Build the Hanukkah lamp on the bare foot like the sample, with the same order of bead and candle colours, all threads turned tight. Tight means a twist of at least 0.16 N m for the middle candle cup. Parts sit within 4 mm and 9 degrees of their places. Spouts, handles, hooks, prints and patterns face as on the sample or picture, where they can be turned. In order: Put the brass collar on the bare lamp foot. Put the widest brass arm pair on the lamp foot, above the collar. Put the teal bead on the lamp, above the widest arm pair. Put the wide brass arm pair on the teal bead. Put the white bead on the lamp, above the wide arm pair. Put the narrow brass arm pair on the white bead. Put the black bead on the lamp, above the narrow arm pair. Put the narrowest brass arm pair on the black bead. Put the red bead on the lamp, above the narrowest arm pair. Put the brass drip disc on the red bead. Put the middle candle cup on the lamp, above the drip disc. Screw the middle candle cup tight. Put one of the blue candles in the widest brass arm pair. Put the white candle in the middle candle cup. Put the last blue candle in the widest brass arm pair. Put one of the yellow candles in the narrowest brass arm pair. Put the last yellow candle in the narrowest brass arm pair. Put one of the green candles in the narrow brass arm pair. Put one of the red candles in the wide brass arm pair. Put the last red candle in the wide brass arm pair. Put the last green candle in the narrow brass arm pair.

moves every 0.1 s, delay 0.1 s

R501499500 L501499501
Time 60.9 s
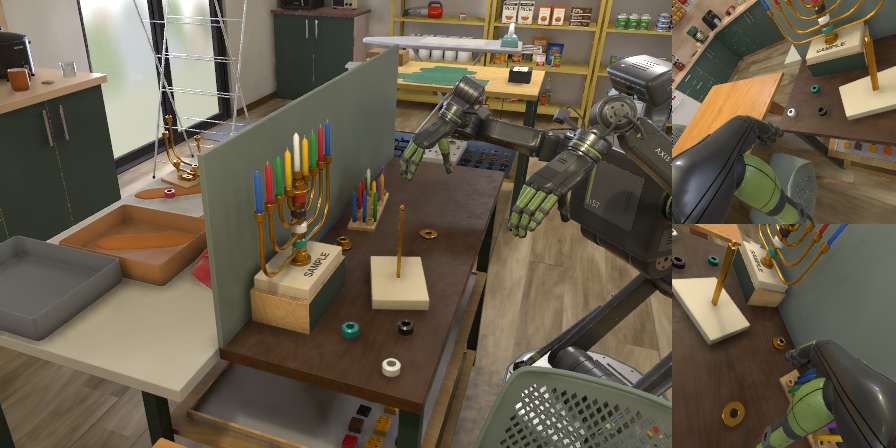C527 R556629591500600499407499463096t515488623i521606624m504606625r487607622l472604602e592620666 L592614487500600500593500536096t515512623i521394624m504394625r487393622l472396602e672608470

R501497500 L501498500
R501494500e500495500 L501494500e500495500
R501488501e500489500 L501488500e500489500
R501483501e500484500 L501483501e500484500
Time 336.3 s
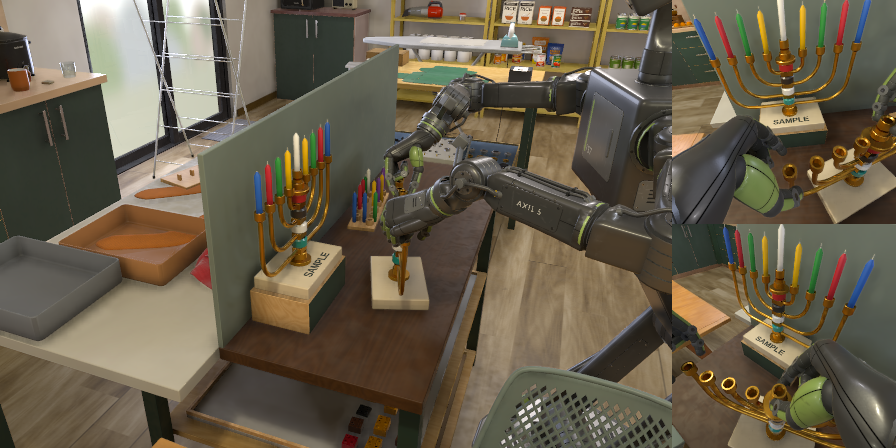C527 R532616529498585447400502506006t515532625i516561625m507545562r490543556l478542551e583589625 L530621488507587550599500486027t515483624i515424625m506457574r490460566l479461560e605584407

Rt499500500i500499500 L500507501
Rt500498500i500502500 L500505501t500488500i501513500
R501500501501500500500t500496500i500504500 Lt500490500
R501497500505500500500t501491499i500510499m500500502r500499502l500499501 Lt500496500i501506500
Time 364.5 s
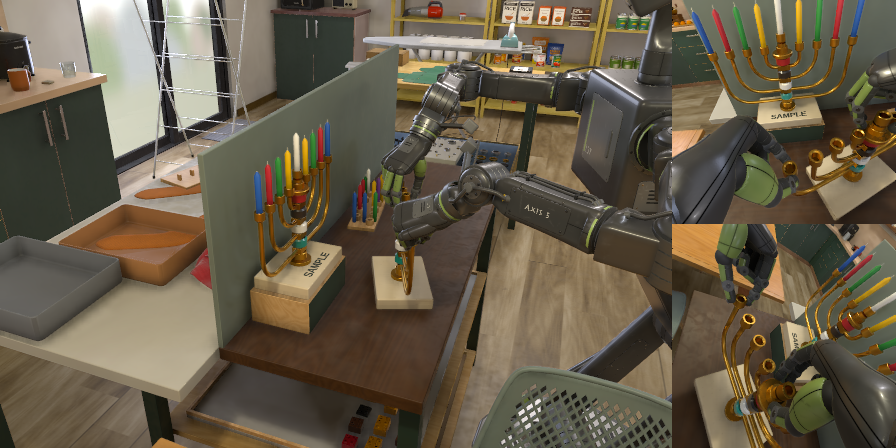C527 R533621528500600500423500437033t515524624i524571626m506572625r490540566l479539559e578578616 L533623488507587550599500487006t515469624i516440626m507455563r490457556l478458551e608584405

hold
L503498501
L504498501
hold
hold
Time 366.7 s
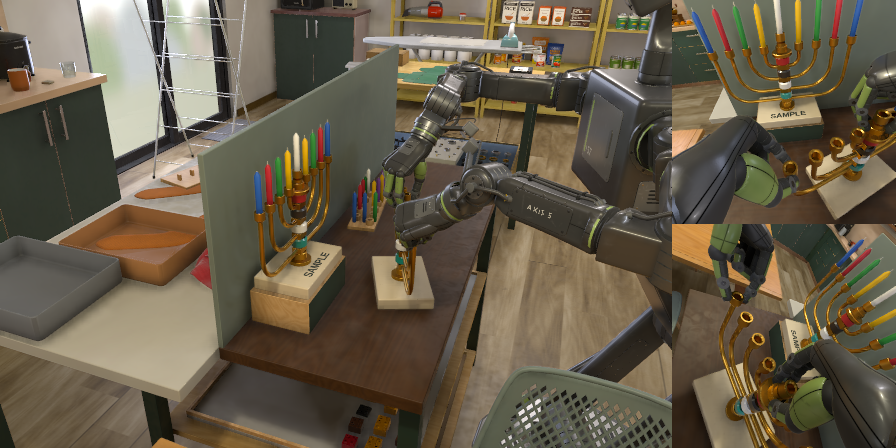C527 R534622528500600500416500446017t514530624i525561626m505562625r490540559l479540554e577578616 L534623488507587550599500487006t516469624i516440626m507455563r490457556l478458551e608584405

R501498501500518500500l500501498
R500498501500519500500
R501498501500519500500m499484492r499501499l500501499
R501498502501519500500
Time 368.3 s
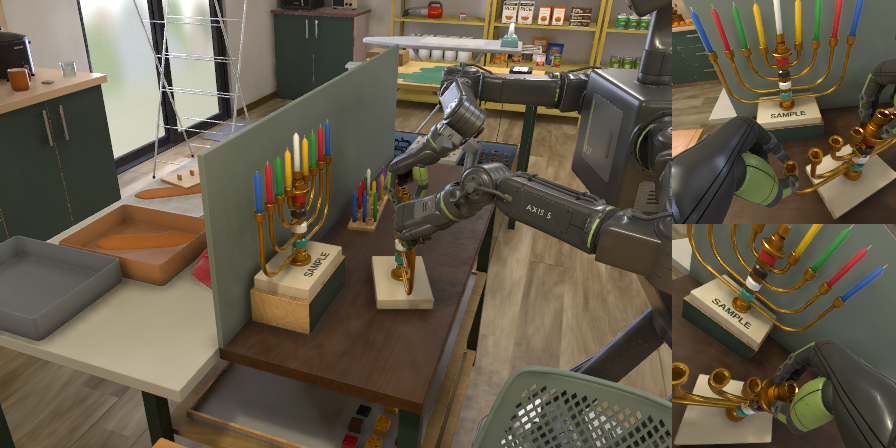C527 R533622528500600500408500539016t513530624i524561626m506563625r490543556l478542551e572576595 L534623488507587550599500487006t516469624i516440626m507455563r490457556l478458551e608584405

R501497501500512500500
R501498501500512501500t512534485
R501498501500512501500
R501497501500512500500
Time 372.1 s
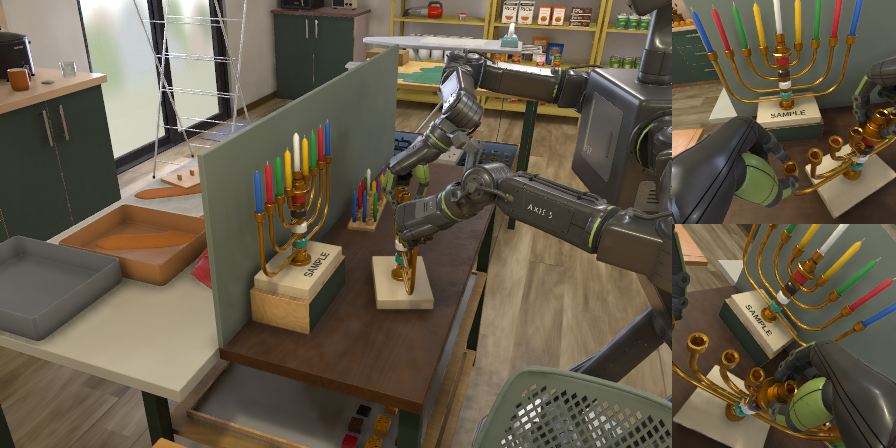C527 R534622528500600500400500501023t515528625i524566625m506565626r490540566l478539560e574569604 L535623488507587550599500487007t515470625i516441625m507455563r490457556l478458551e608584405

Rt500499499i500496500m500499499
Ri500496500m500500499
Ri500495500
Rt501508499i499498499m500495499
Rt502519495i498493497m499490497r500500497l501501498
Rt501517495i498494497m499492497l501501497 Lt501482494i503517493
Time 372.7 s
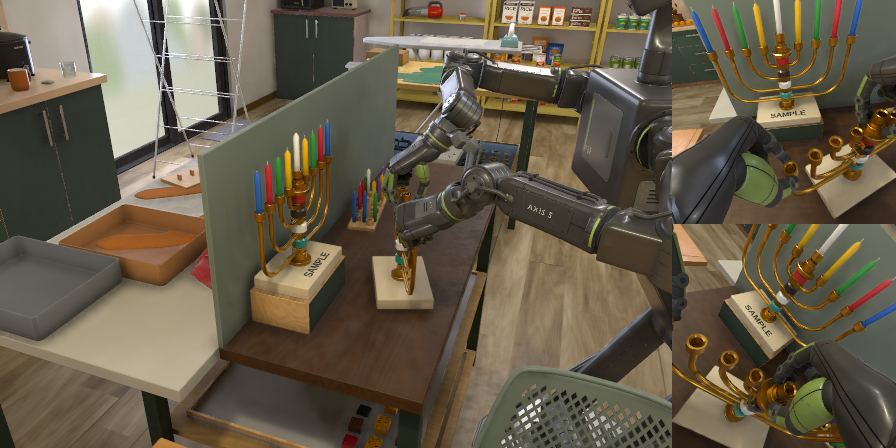C527 R533622528500600500400500501021t515527624i524562626m506564625r490540566l478539560e574569604 L534623488507587550599500487007t515470625i516441625m507455563r490457556l478458551e608584405

Rt502520494i498491497m500490496r500500497
Rt502523492i498489496m500489495r500500497l501500498
Rl501500498
Rr500500497l500500498
Rl500500498
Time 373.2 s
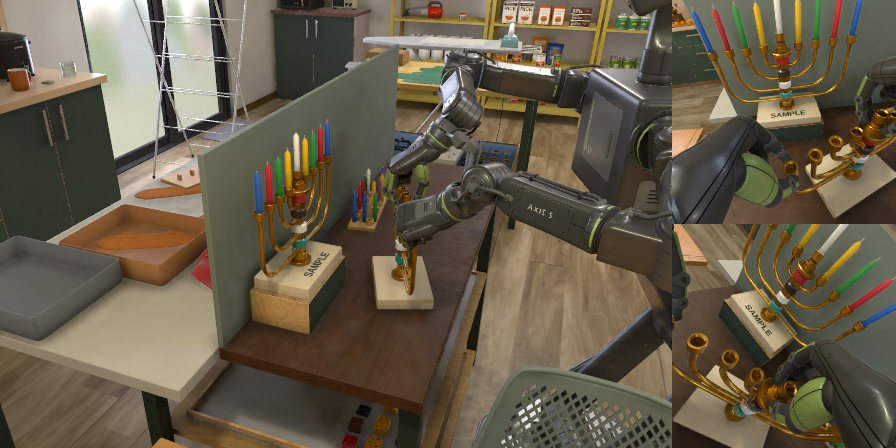C527 R534622528500600500400500501017t515529624i523562625m506562625r490540561l479540555e574569604 L535623488507587550599500487007t516469624i517440625m507455563r490457556l478458551e608584405

Rr500501497l500500498
hold
R501498501500501500500t501522492r500501498l500501498
R502498501500505500500
R502498501499509500500
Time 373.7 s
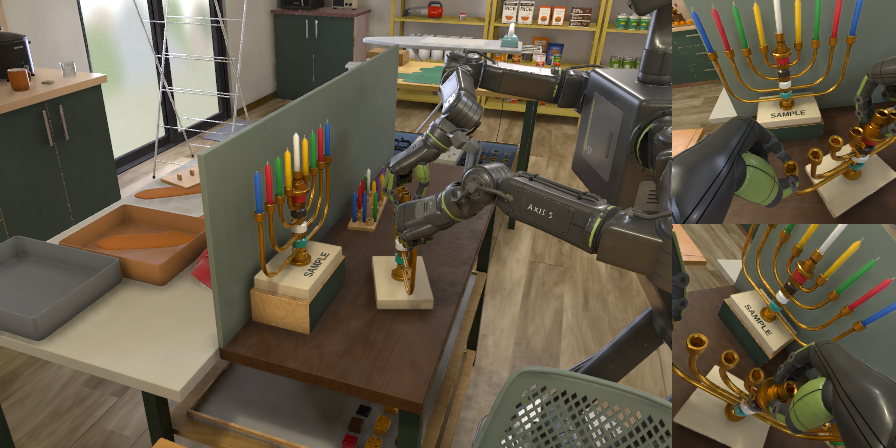C527 R534622528500600500400500505017t515530624i524562625m506562625r490541557l478541552e574569603 L534623488507587550599500487007t516469624i517440625m507455563r490457556l478458551e608584405

R502498501500511500500r500501499l500501499
R502498501500512500500
R501498501500512500500t504523491i498489496m499487494r500501499
R501498501500512500500t505527490i498487496m499485494r500501499
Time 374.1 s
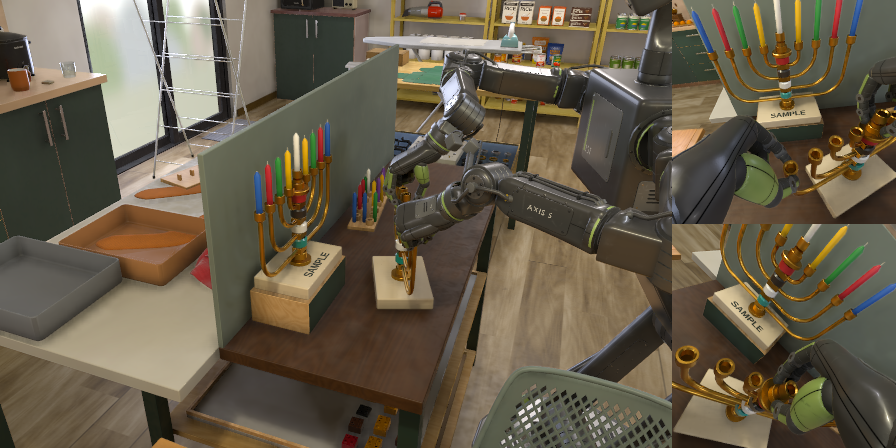C527 R534622528500600500402500519017t512530624i524561625m506563625r490542556l478541551e573568600 L534623488507587550599500487007t516469624i517440625m507455563r490457556l478458551e608584405

R501498502500512500500t507530488i498486495m499484493
R502498502500512500500t508531487i498486495m500483492
R502498502500512500500t509532487
R501498502500511500500t510531487
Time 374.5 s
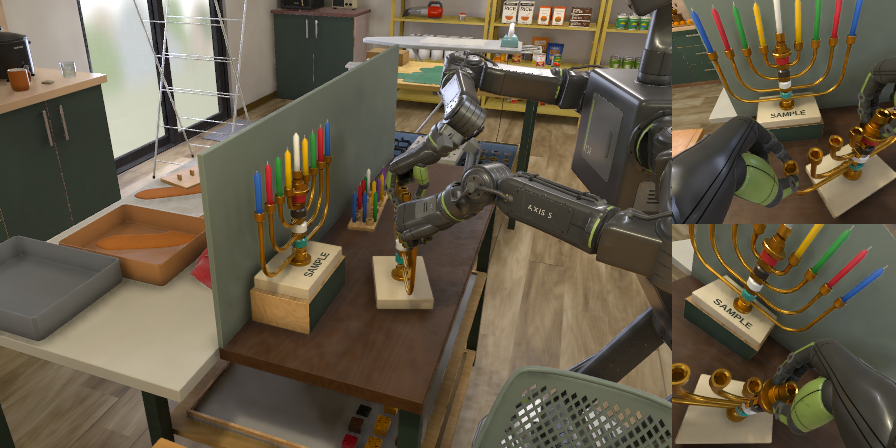C527 R534622528500600499407500536016t510530623i525560625m506563625r490543556l478542551e573568596 L534623488507587550599500487006t516469624i517440625m507455563r490457556l478458551e608584405

R502498501500509500500 L502498501
R502498501500506500500t512532487
R502498502500504500500
R502498502500504501500t514531486m498482491
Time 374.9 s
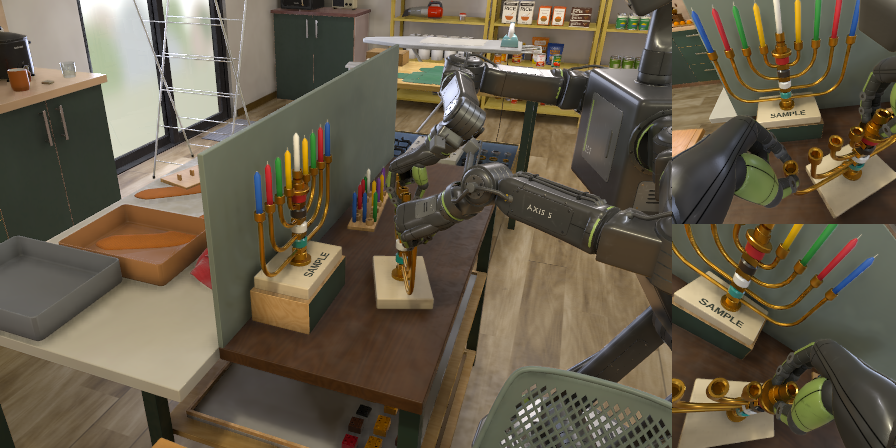C527 R534622528500600499411501546015t509531623i525559624m507563625r490543556l478542551e572569592 L534623488507587550599500487006t516469624i517440625m507455563r490457556l478458551e608584405

R501498502500505500500
R501498501500505500500t515532486i496487495
R501498502500505500500
R501498502500505500500
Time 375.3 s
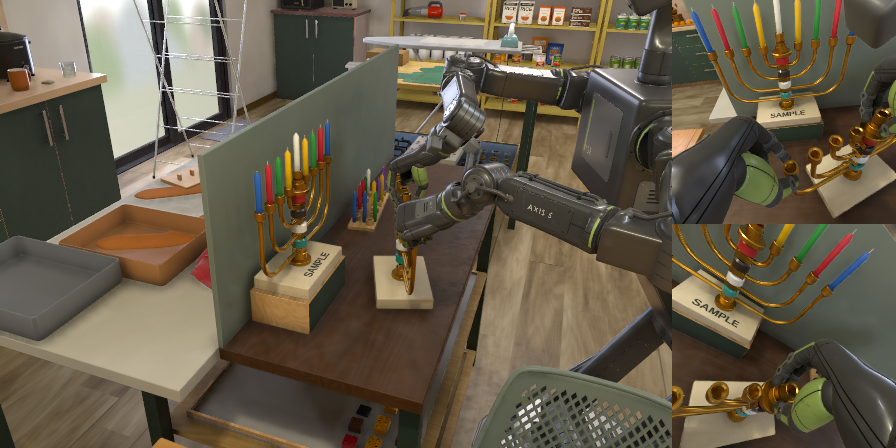C527 R534622528500600499414500551015t508531623i524559625m506563625r490543556l478542551e572569591 L535623488507587550599500487006t516469624i517440625m507455563r490457556l478458551e608584405

R501499501500499500500t517532486 L501499501
hold
Rt519532486m499481491 L502498501
hold
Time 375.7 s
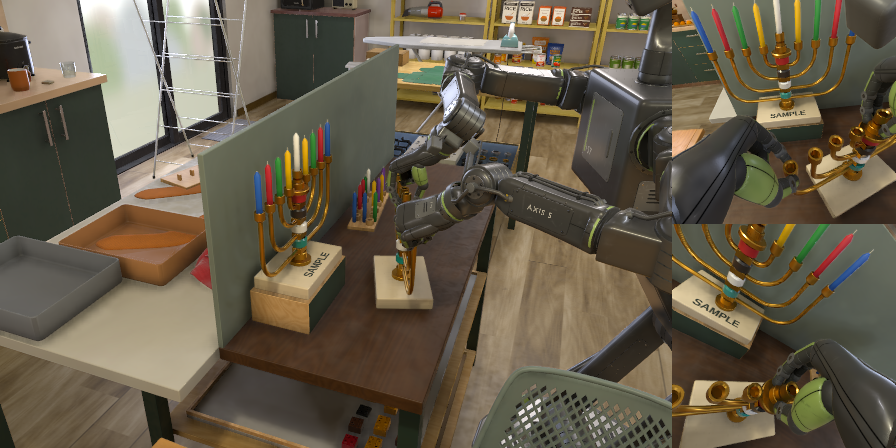C527 R534622528500600499413500550015t509531623i524559625m506563625r490543556l478542551e572569591 L534623488507587550599500487006t516469624i517440625m507455563r490457556l478458551e608584405

hold
R502498502500495500500t519533485i497487494
R502498503500489500500
R502499503500487500500
R501498502500487501500
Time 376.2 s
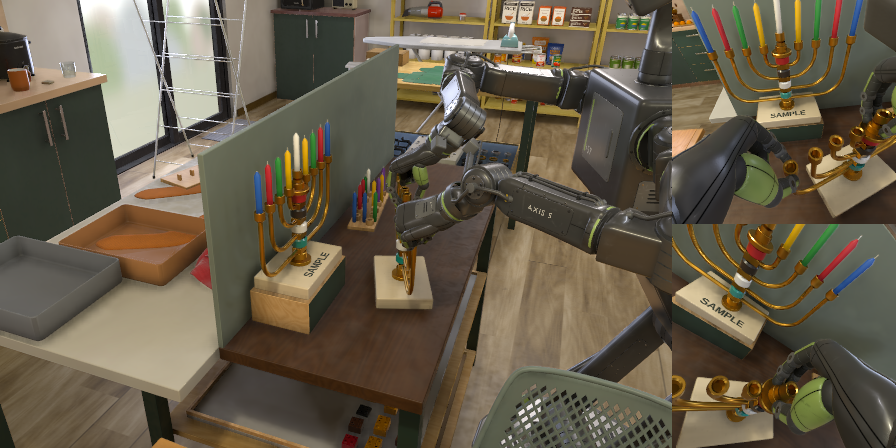C527 R534622528500600500409500542016t512530624i524560624m506562625r490543556l478542551e572568593 L534623488507587550599500487006t516469624i517440625m507455563r490457556l478458551e608584405

R501498501500486500500
R501499501500486500500t515533485i496484494m499483492
R501499501500486500500 Lt502483495
R501499501500486500500
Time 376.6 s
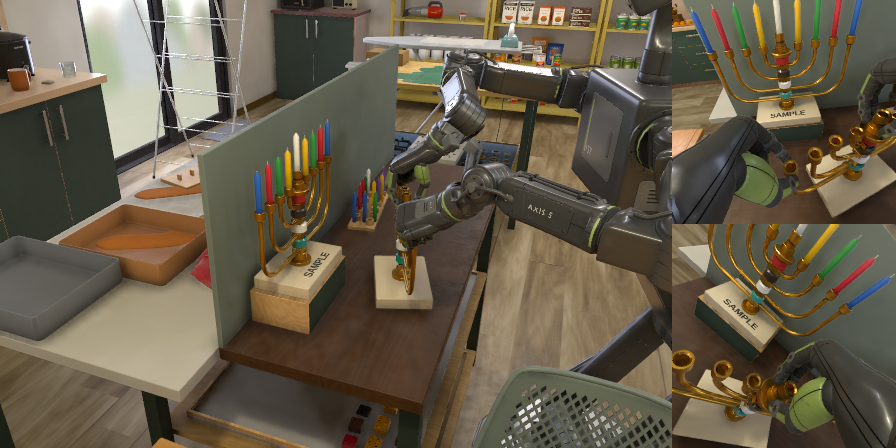C527 R534622529500600500402500521016t516530624i524561625m505561625r490543556l478542551e573568599 L534623488507587549599500487006t516469624i517440625m507455563r490457556l478458551e608584405

R501499501499487500500t509533485m501487493
R501499500499487500500
R501499500500486500500t505532486
R502499500500486500500
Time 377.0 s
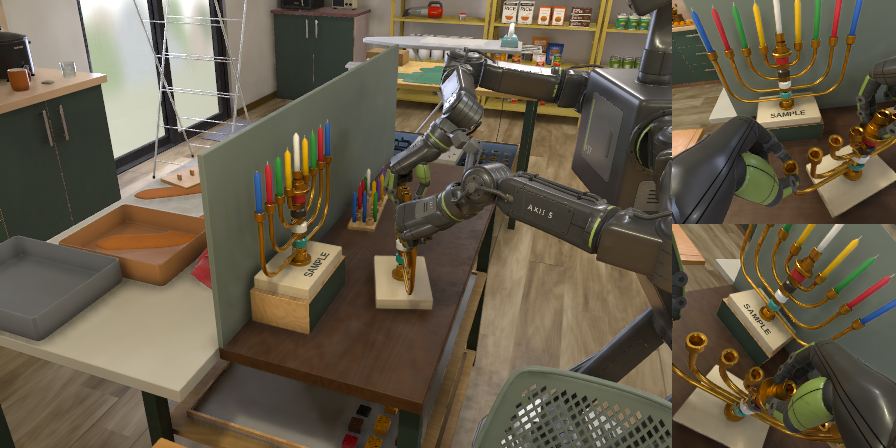C527 R534622529500600500400500497015t522530624i523562625m504559624r490543556l478542551e575568606 L534623488507587549599500487006t517469624i517440625m507455563r490457556l478458551e608584405

R502499500500486500500t501532486m501489494
R502499499499485500500
R502499499499485500500t498531486i498482492
R502499499500485500500t496530487
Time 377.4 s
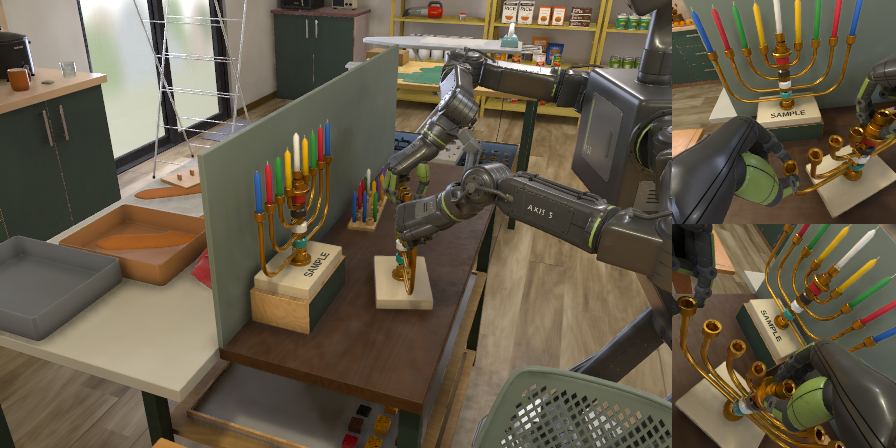C527 R534622529499600500403499476014t525531624i523563625m505557624r490543556l478542551e576569611 L534623488507587549599500487006t517469625i517440625m507455563r490457556l478458551e608584405

R502498499500485500500
R502498498499485499500t492530487i497481493
R502498498499484499500
R503498499499484500500t490530487m501491495
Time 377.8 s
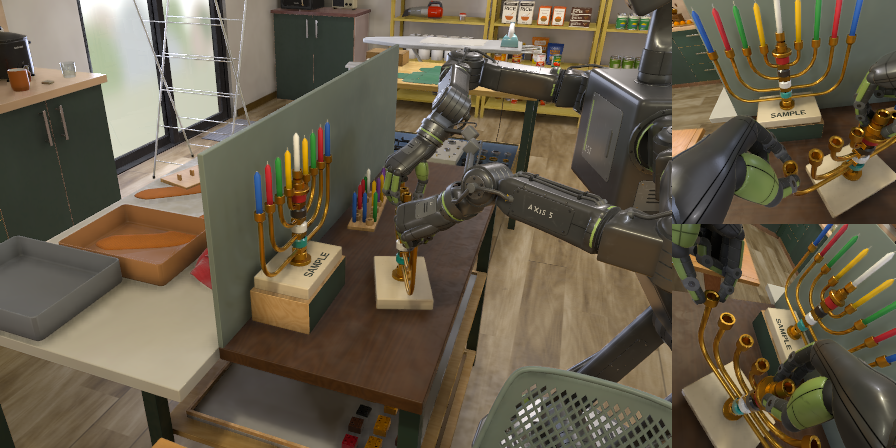C527 R533622529500600500409500458014t526531623i524563625m505557623r490543556l478542551e577570614 L535623488507587549599500487006t517469625i517440625m507455563r490457556l478458551e608584405

R503499499500485500500
R503499499500486500500t489530487
R503499499499490499500
R503499499499496499500t489530487
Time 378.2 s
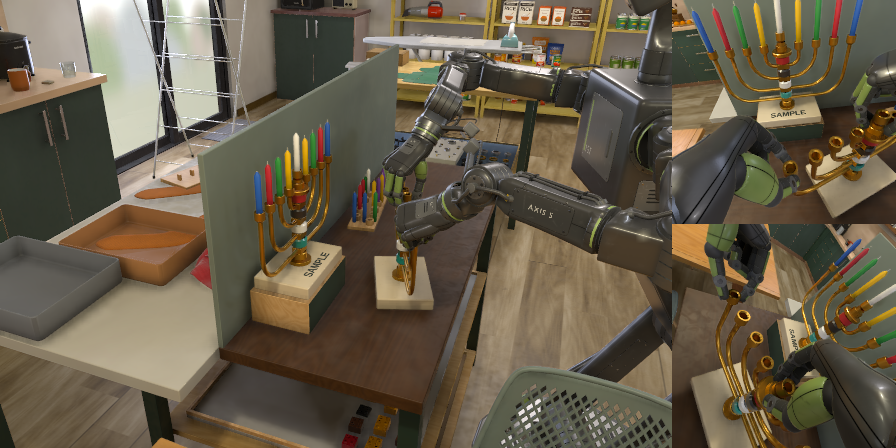C527 R534622529499600500421499438015t524531624i524563625m505559624r490543556l478542551e578571617 L535623487507587549599500487006t517469625i517440625m507455563r490457556l478458551e609584405

R502499500
hold
Rt497523491i497487495m500490495
Rt500508498i499496499m500496499
